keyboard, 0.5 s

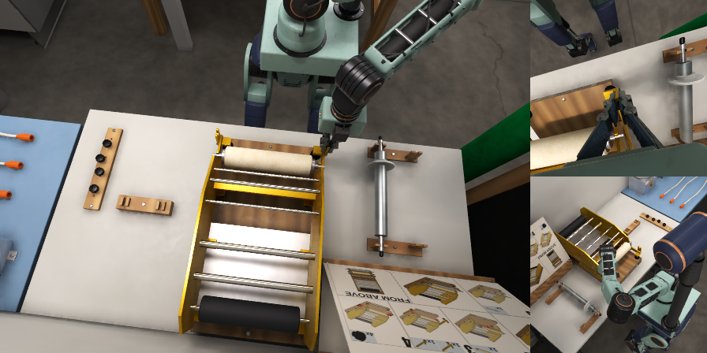R 179 761 353, 0 100 -1, 99 0 -11, 5. Base. Camera 871, 1 94 33, 100 -1 0

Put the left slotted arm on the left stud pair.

> a9 s2 i1 x5
